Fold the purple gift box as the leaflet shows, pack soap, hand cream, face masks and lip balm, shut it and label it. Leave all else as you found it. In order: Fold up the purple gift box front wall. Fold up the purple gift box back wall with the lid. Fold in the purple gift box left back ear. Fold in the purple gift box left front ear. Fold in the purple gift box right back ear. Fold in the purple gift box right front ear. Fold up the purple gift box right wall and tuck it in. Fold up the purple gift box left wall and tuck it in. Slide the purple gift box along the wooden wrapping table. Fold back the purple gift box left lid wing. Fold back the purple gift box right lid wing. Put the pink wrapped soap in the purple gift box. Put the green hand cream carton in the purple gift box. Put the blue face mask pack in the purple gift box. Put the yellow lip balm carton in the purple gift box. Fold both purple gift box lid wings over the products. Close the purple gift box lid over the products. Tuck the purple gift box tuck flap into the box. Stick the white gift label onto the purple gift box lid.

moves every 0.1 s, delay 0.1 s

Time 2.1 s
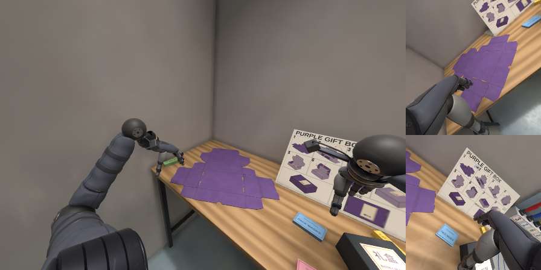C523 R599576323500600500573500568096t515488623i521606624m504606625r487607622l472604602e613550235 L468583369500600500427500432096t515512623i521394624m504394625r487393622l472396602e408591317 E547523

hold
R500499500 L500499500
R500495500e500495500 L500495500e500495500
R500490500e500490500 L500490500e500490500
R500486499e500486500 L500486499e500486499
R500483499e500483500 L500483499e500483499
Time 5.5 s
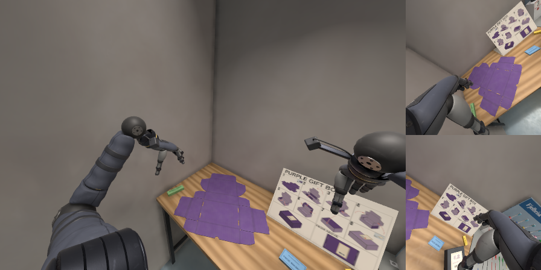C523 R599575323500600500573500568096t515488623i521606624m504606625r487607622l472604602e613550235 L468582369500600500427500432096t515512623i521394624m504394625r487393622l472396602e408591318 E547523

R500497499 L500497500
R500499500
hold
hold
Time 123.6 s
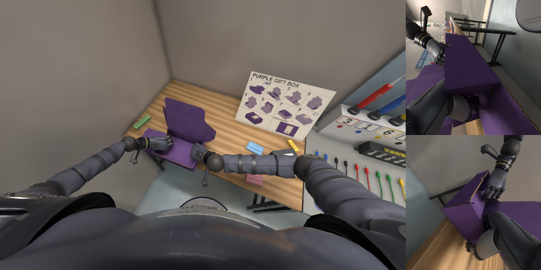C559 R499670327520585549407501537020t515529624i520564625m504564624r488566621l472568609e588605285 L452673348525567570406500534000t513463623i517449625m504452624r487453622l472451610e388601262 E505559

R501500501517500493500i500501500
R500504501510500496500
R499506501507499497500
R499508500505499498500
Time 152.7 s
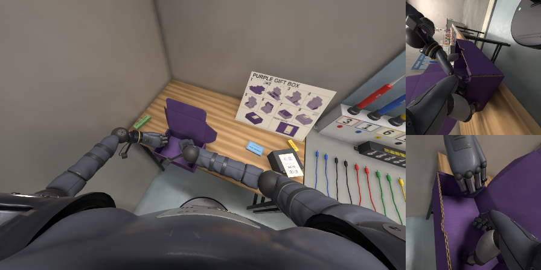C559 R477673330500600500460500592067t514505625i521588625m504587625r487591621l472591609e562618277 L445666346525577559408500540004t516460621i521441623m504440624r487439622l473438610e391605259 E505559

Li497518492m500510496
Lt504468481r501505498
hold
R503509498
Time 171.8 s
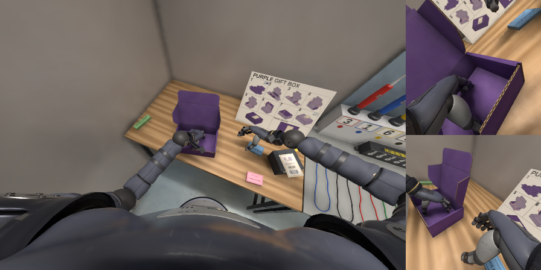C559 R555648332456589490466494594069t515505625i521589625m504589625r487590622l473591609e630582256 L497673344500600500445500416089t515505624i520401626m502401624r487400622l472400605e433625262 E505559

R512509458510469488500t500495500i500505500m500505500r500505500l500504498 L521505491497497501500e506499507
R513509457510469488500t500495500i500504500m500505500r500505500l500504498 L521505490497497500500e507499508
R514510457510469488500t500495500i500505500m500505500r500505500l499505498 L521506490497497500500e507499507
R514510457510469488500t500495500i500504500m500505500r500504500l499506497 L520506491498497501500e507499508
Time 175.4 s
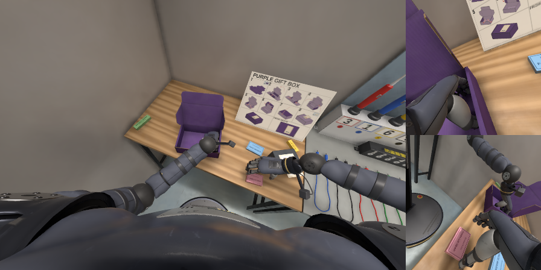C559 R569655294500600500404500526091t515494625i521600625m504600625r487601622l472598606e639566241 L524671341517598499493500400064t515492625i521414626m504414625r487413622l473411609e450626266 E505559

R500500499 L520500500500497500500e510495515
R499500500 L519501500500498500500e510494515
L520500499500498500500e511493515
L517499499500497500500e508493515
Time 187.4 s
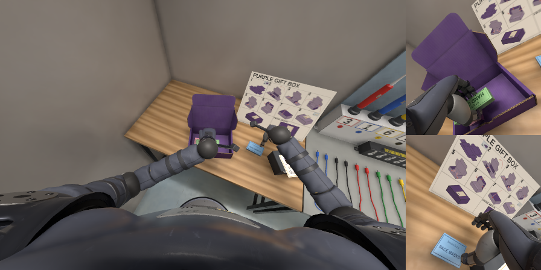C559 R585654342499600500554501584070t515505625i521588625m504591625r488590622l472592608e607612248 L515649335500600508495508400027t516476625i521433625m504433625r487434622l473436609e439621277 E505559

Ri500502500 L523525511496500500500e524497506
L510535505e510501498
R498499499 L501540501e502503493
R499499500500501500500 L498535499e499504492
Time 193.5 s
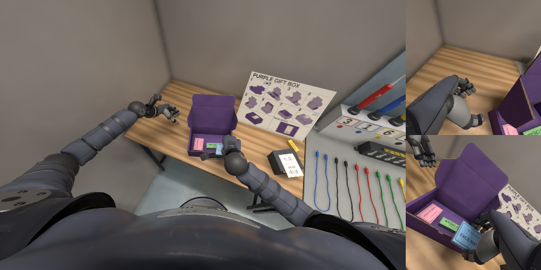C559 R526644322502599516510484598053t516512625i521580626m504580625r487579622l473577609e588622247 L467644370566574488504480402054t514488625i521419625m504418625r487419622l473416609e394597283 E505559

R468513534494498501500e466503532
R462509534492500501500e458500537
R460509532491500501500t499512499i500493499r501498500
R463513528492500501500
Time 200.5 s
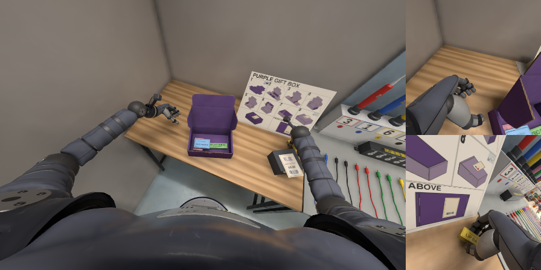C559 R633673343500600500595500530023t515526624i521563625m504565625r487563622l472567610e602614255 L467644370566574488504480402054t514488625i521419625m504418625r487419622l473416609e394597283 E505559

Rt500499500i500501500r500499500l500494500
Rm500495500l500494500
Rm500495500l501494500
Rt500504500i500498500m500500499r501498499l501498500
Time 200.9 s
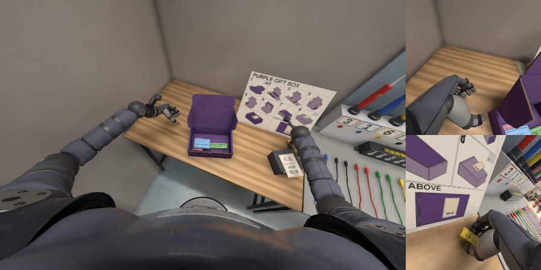C559 R633673343500600500595500530023t516524624i521564625m504561626r487561622l472560610e602614255 L467644370566574488504480402054t514488625i521419625m504418625r487419622l473416609e394597283 E505559

Rt500509498i500495499m500500499
Rt500514497i500493498m500499499
Rm500497499
R500497500i499493498m500496498l500499500
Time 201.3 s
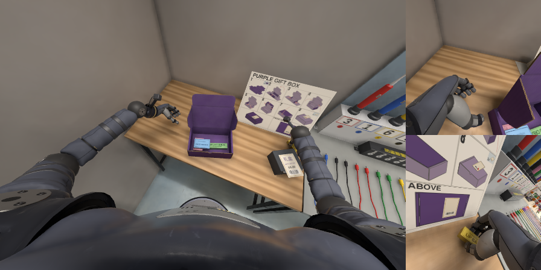C559 R633673343500600500595500530020t516527624i521562625m504561625r488560622l473559610e602614255 L467644370566574488504480402054t514488625i521419625m504418625r487419622l473416609e394597283 E505559

R500484500
R500471500m500496499
R500464499
R500463499e512492498
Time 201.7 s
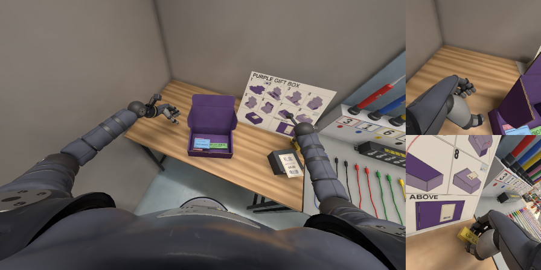C559 R633664343500600500595500530019t516527624i521562625m504561625r488560621l473558610e604613254 L467644370566574488504480402054t514488625i521419625m504418625r487419622l473416609e394597283 E505559

R500464500
R501467501
R500480500
hold
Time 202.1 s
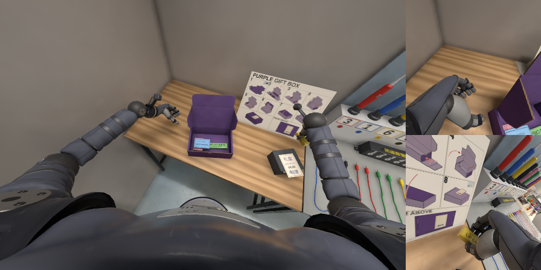C559 R634649343500600500595500530019t516527624i521562625m504561625r488560621l473558610e608610254 L467644370566574488504480402054t514488625i521419625m504418625r487419622l473416609e394597283 E505559

R500500500
hold
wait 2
R476498494501492499500
R453495488502485499500
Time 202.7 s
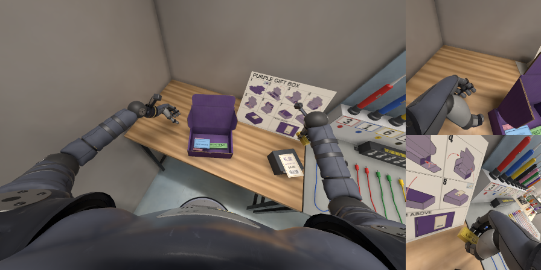C559 R633649343500600500595500530019t516527624i521562625m504561625r488560621l473558610e608609254 L467644370566574488504480402054t514488625i521419625m504418625r487419622l473416609e394597283 E505559

R445494484502483499500
R446494484502483498500e499504477
R446496485502483498500e500502480
R446496486502482499500
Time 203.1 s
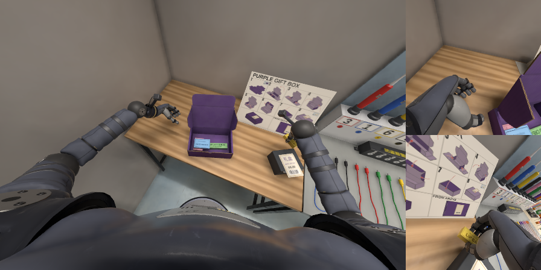C559 R612647337502600503585496552019t516527624i521562625m504561625r488560621l473558610e607612244 L467644370566574488504480402054t514488625i521419625m504418625r487419622l473416609e394597283 E505559

R446495486502482499500
R446495486502483499500
R446497488502483499500
R446499492502483499500e491506500
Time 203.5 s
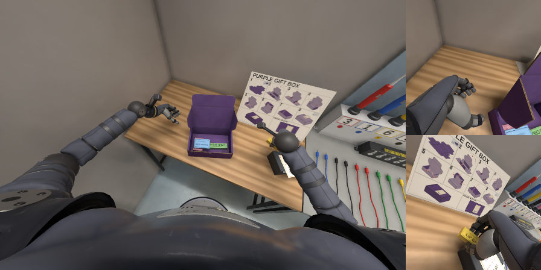C559 R587645330503600507568492573019t516527624i521562625m504561625r488560621l473558610e605614237 L467644370566574488504480402054t514488625i521419625m504418625r487419622l473416609e394597283 E505559

R445501496502483499500e489507505
R445503499502483499500e485508508
R445503500502483499500e483509510
R445503501502483499500
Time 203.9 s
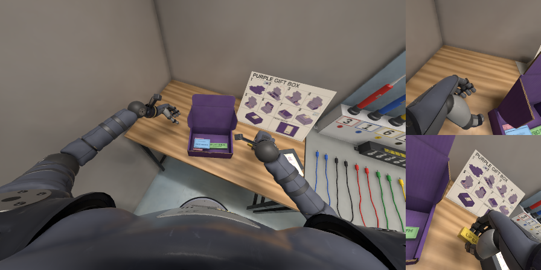C559 R563645328503599511547488588019t516527624i521562625m504561625r488560621l473558610e599618239 L467644370566574488504480402054t514488625i521419625m504418625r487419622l473416609e394597283 E505559

R445504501502482499500
R445504501502483499500
R448504504501484499500e479506518
R454506510498486499500e479504524
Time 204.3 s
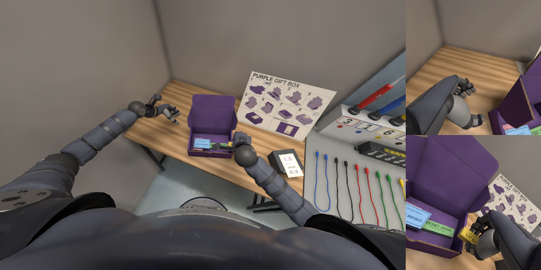C559 R538646329502599515522485596019t516527624i521562625m504561625r488560621l473558610e590622244 L467644370566574488504480402054t514488625i521419625m504418625r487419622l473416609e394597283 E505559

R467511524491491500500e476501534
R480517535487496502500e476498539
R492527527490499502500
R500536512495499501500
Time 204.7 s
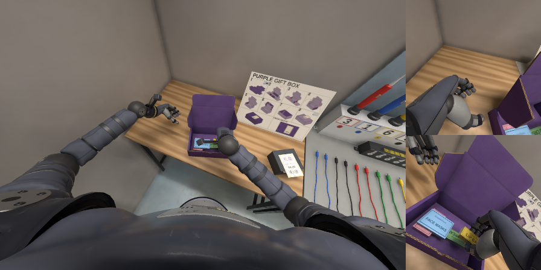C559 R523651338501600505507495600019t516527624i521562625m504561625r488560621l473558610e580622258 L467644370566574488504480402054t514488625i521419625m504418625r487419622l473416609e394597283 E505559

R504533502
R503525498t499509498i500495499
R502513499t500503500i500498500m500499500
R500504500t500499500i500501500m500501500r500501500l500501500
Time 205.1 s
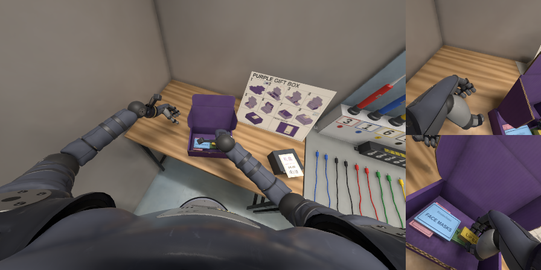C559 R523665341500600500506500600019t516527624i521562625m504561625r488560621l473558610e578623258 L467644370566574488504480402054t514488625i521419625m504418625r487419622l473416609e394597283 E505559

R500501500t500498500i500502500m500502500r500503500l500503500
Rt500497500i500504500m500504500r500504500l500504500
Rt500496500i500504500m500505500r500505500l500505500
Ri500506500m500508500r500509500l500511500
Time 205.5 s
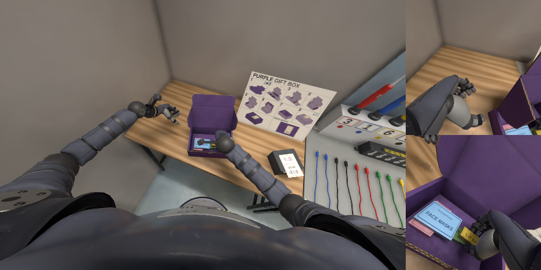C559 R523666341500600500506500600024t515524625i521564626m504563625r488563621l473560610e578623257 L467644369566574488504480402054t514488625i521419625m504418625r487419622l473416609e394597282 E505559

Rt500499500l500512500
Ri500503500
Rt500501500
hold
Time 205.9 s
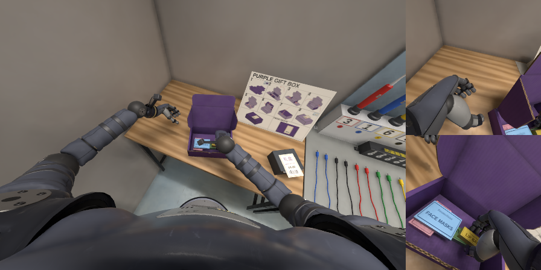C559 R523666341500600500506500600034t515522625i521570626m504571625r488571621l473573610e578623258 L467644370566574488504480402054t514488625i521419625m504418625r487419622l473416609e394597283 E505559

hold
R500483499
R501466497
R504460490504501500500e510498498
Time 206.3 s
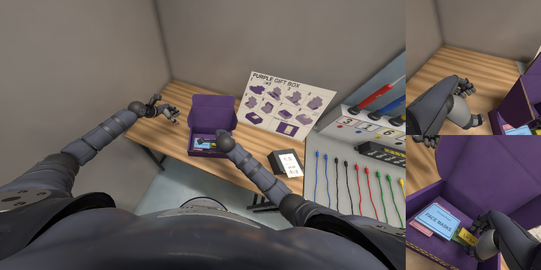C559 R523661340500600500506500600033t516522625i521570626m504571626r488572621l473574610e578623258 L467644370566574488504480402054t514488625i521419625m504418625r487419622l473416609e394597283 E505559

R510463480508501499500t499497500i500504500m500503500r500503500l500503500
R522474469511500500500
R532484462512500503500
R540491463507501507500t500499500
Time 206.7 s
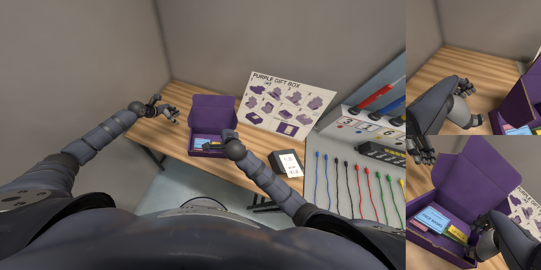C559 R530647330499599513507487599039t515520625i521574626m504574626r488574622l473576610e587622251 L467645369566574488504480402054t514488625i521419625m504418625r487419622l473416609e394597282 E505559

R545495467500502511500t500497500i500502500m500503500r500503500l500503500e554473457
R546497471496502513500e557462464
R544497477495502513500
R536497490494501513500
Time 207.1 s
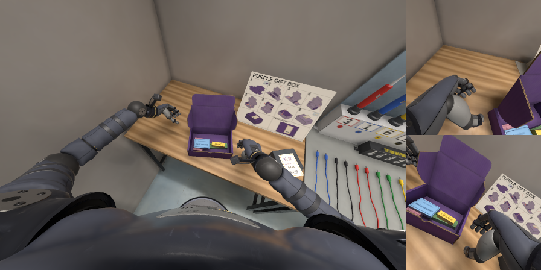C559 R549645317483598514512488599044t515518625i521576626m504576626r488577622l473579610e610611231 L467644370566574488504480402054t514488625i521419625m504418625r487419622l473416609e394597283 E505559

R527498506494501514500t500498500i500502500m500502500r500502500l500502500 L502500500
R516500528495502514500 L511500500
R506501545495502513500 L520500501
R501501553494502514500 L515501501500501500500
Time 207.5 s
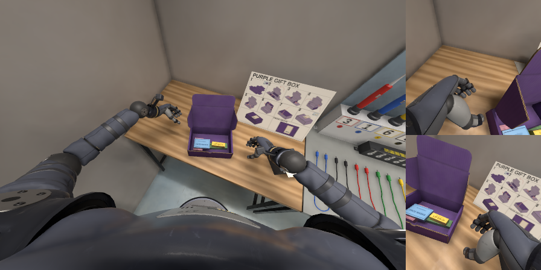C559 R558644323463593507516499599047t515516625i521578626m504578626r488579621l473581610e623598230 L470644370566574488504480402054t514488625i521419625m504418625r487419622l473416609e395597284 E505559

R500501555494502514500t500497500i500504500m500503500r500503500l500503500
R499501555495502513500 L500499500
R498501554495502513500
R499501554495502514500
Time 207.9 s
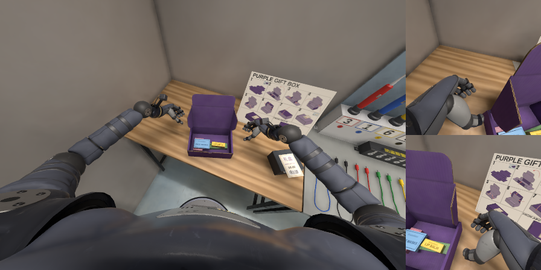C559 R557644347445583500517511598053t515513625i521581626m504581626r488581621l472584610e618602249 L473644369566574487503480402054t514488625i521419625m504418625r487419622l473416609e397599284 E505559

R500502551495502513500
R500502531497501508500
R499501509
hold
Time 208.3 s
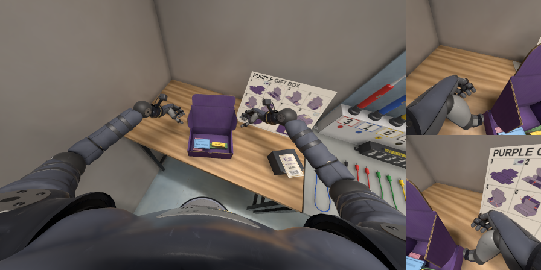C559 R556645364432574496516520597053t514513625i521581626m504581626r488582621l472584610e610604264 L473645369566574487503480402054t514488625i521419625m504418625r487419622l473416609e397598284 E505559

hold
R500500499
hold
hold
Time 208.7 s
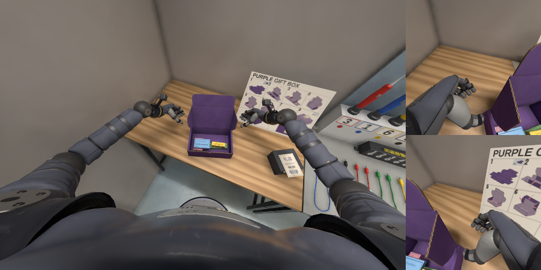C559 R556644364433574497517520597053t514513625i521581626m504581626r488582621l472584610e610604265 L473644370566574487503480402054t514488625i521419625m504418625r487419622l473416609e397599285 E505559

hold
R481498497500497500500t501501500i500498500m500498500r500499500l500498500 L519499494500502499500t501497500i500501500m500501500r500501500l500502500
R463498495500495501500t501504500i500496500m500495500r500496500 L536498490500505499500t501490499i499505500m500503500r500505500l500506500
R463498495i500495500r500495500l500497500 L537498490t500495500i500505500m500505500l500504500
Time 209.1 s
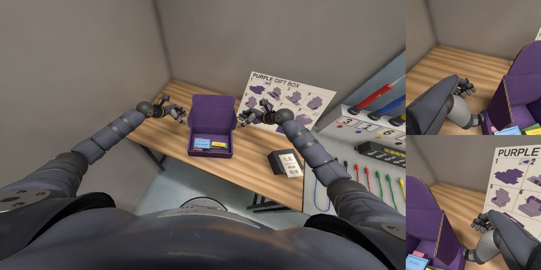C559 R550644363433574495514520597052t515514625i521581626m504580626r488581621l473583610e609604266 L479644368566574486501480402052t515486625i521420625m504419625r487419622l473417609e398599285 E505559

R472499496t500509499i500496499m500498499r500494500l500494500 L528499493t500493499i500504500m500503500r500506500l499505500
R477500499t502523495i500489498m501495498r500495500l500493500 L523500495t502480496i500511499m500507499r500505500l499505500
R480500501t503527493i500487497m501493498r500495500l500494500 L520500498t503475493i499514497m500508498r500505500l500506500e511503506
R485500504t504533488i500482496m500489498r500496500l500496500 L517500501t504468488i499519495m501511497r500505500l500505500
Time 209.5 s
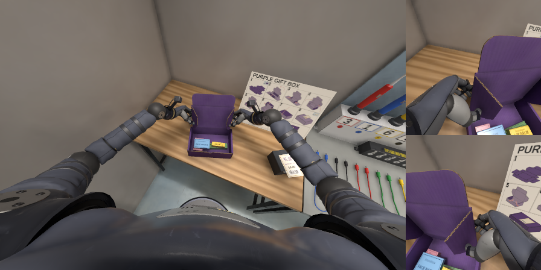C559 R539644362432573494512520597028t515529622i521571624m504574624r488574622l472576610e604607268 L490644365566574484499480402027t514470622i521430625m504426625r487426622l472424609e405603287 E505559

R488501505t503520492r500497500 L513501503t503482493i500512497
R491500504t503516494i499484496m500491499r500495500l500495500 L509500503t503485495i500515496m500508499r500506500l500506500
R494499502501499500500t502511497i499485496m500492499r500493500l500493500 L506499501t502491497i500514496m500507499r500506500l500507500
R494499500t503512496i499483495m500492499r500493500l500493499 L506499500t503489496i500515495m500506499r500506500l500506500
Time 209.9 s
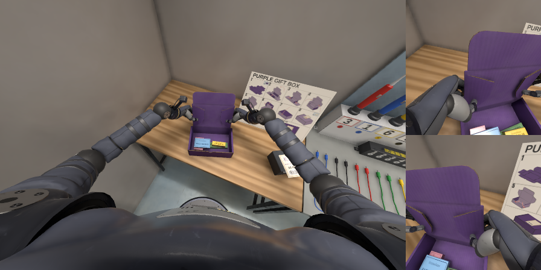C559 R535644364433574494513520597002t515546617i520563623m504564623r488569622l472571610e600609270 L494644366566574485499480402002t515454617i520438623m504436623r487433622l472430609e408604289 E505559

R493499500t504516493i500482494m500492498r500494500l500494499 L507499500t503486494i500517494m500507499r500505500l500505500
R491500501t505519491i500480493m501491497r500495500l500495500 L509499500t504484493i500517494
R490500501t506521489i500480492m501490496r500494498 L510499499t505482492i499518494m500507498r501506498l500503500
Rt506522488i500479491r500494498l500497500 Lt506480491i499519493m501508497r501507497l500502500
